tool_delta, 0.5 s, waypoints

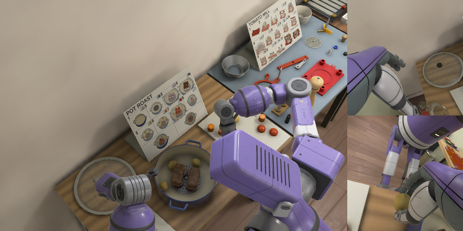R 236 1330 756, 1 100 0, 40 0 -91, 34, tips 15 21 125, 24 70 125, 7 71 126, -10 43 56. L -182 1029 452, 0 100 0, 81 0 -59, 96, tips 15 12 123, 23 -106 124, 6 -106 125, -10 -40 67. Base. Camera 2196, -1 81 58, 100 1 0

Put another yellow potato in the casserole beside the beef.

R398521507500499571486t500510498i499497499m500494499r500500500 L500500500t500500500i499500500m500500500r500500500 B500500500
